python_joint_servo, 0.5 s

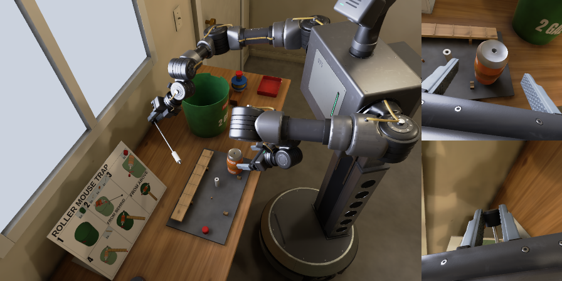R joints 79 29 -80 84 -67 -48 28, 726 -234 255, 69 -12 -72, -72 -26 -64, 25. L joints 89 -22 -145 128 -68 -85 26, 374 -35 148, 58 -58 -58, -71 -71 0, 100. Torso joints 837. Base. Camera 571 702 1158, -5 -65 -76, -98 16 -7
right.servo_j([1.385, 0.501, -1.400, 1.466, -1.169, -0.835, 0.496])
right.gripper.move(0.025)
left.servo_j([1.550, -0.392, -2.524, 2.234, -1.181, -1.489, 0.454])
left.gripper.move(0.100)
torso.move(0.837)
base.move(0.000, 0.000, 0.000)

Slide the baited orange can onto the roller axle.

right.servo_j([1.385, 0.502, -1.399, 1.470, -1.172, -0.836, 0.500])
right.gripper.move(0.000)
left.servo_j([1.178, 0.066, -1.938, 2.221, -1.096, -1.437, -0.423])
